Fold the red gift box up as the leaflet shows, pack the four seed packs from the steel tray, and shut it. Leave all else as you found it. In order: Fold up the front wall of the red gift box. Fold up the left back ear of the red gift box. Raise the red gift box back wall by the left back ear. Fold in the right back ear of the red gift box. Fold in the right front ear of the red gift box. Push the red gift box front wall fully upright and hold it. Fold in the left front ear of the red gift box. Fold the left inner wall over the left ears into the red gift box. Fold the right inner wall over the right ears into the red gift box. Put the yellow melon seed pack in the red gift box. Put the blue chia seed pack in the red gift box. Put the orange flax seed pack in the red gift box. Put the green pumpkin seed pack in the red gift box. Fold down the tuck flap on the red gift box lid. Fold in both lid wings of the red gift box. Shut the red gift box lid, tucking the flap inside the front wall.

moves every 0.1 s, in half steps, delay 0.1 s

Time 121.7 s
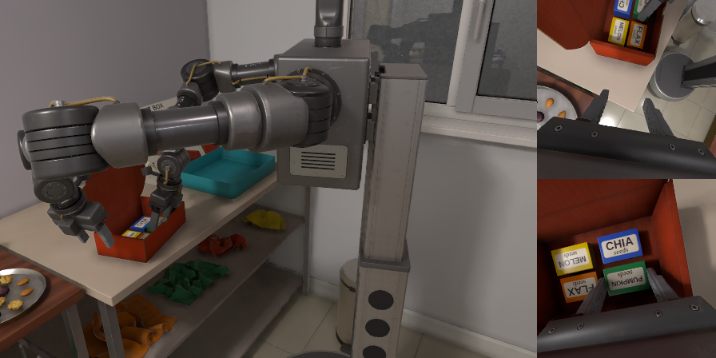C523 R418655524469594510528500596068e450557568 L399630461511591539596501472060e430544390

hold
hold
hold
hold
R502488501
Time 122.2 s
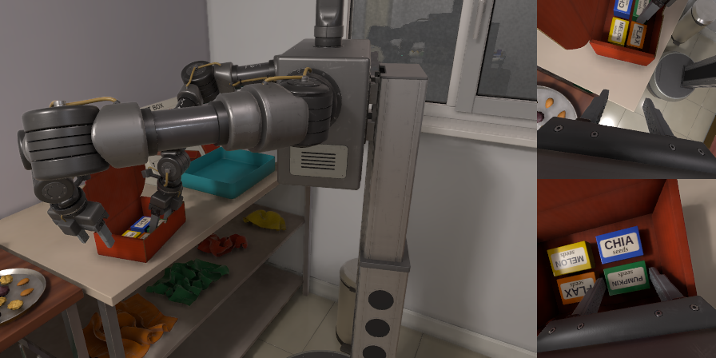C523 R417656524469594510528499596076e450557567 L399630461511591539596501472060e430544390

R500472500
R500446500
R500426500
R502418501
R498414501498498499500 L502500507
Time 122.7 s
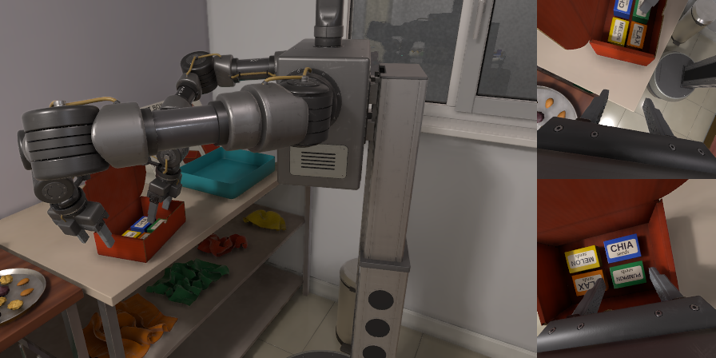C523 R417644524468594510528500596076e449550569 L399630461511591539596501472060e430544390

R485402500492498498500e506426524 L512506541502500499500
R471388498485498494500 L520514578507500498500
R463378498481498493500 L526518602509500496500
R461378498481500495500 L526520601509500496500
R462376496481500495500 L519530574507500498500
